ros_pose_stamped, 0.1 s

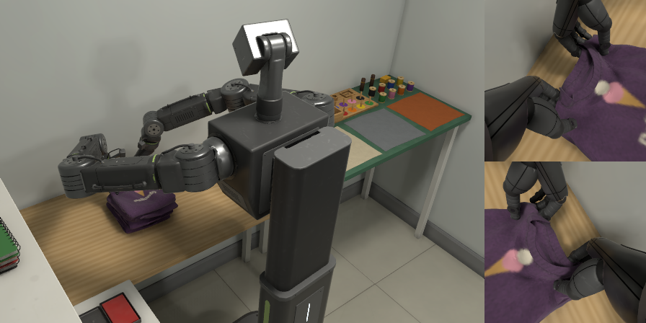R 524 104 81, -47 0 -88, 82 39 -43, 8, tips 13 30 104, 17 50 106, 3 50 105, -11 49 102, -23 51 92. L 523 217 81, -46 6 -88, -76 50 43, 8, tips 13 -30 104, 18 -51 105, 3 -51 106, -11 -50 102, -23 -51 92. Base. Camera -729 779 1181, 60 -54 -59, -64 -76 3
right_pose: {position: {x: 0.5240, y: 0.1042, z: 0.0805}, orientation: {x: -0.537, y: -0.809, z: 0.134, w: 0.199}}
right_gripper: {position: 0.0078}
right_thumb: {thumb_x: 0.0133, thumb_y: 0.0300, thumb_z: 0.1042}
right_index: {index_x: 0.0175, index_y: 0.0504, index_z: 0.1055}
right_middle: {middle_x: 0.0031, middle_y: 0.0503, middle_z: 0.1055}
right_ring: {ring_x: -0.0106, ring_y: 0.0489, ring_z: 0.1021}
right_little: {little_x: -0.0230, little_y: 0.0513, little_z: 0.0917}
left_pose: {position: {x: 0.5231, y: 0.2171, z: 0.0808}, orientation: {x: 0.481, y: -0.843, z: -0.143, w: 0.193}}
left_gripper: {position: 0.0083}
left_thumb: {thumb_x: 0.0131, thumb_y: -0.0299, thumb_z: 0.1042}
left_index: {index_x: 0.0177, index_y: -0.0507, index_z: 0.1055}
left_middle: {middle_x: 0.0033, middle_y: -0.0508, middle_z: 0.1055}
left_ring: {ring_x: -0.0107, ring_y: -0.0497, ring_z: 0.1023}
left_little: {little_x: -0.0234, little_y: -0.0512, little_z: 0.0921}
base: {forward: 0.0000, left: 0.0000, turn_left: 0.000}

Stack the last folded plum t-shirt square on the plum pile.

right_pose: {position: {x: 0.5295, y: 0.1059, z: 0.0825}, orientation: {x: -0.536, y: -0.809, z: 0.138, w: 0.200}}
right_gripper: {position: 0.0203}
right_thumb: {thumb_x: 0.0123, thumb_y: 0.0190, thumb_z: 0.1052}
right_index: {index_x: 0.0175, index_y: 0.0574, index_z: 0.1055}
right_middle: {middle_x: 0.0032, middle_y: 0.0573, middle_z: 0.1055}
right_ring: {ring_x: -0.0106, ring_y: 0.0569, ring_z: 0.1021}
right_little: {little_x: -0.0230, little_y: 0.0583, little_z: 0.0917}
left_pose: {position: {x: 0.5291, y: 0.2148, z: 0.0828}, orientation: {x: 0.480, y: -0.842, z: -0.150, w: 0.194}}
left_gripper: {position: 0.0225}
left_thumb: {thumb_x: 0.0121, thumb_y: -0.0169, thumb_z: 0.1052}
left_index: {index_x: 0.0177, index_y: -0.0577, index_z: 0.1054}
left_middle: {middle_x: 0.0033, middle_y: -0.0578, middle_z: 0.1055}
left_ring: {ring_x: -0.0107, ring_y: -0.0577, ring_z: 0.1023}
left_little: {little_x: -0.0234, little_y: -0.0582, little_z: 0.0921}
base: {forward: 0.0000, left: -0.0002, turn_left: 0.000}
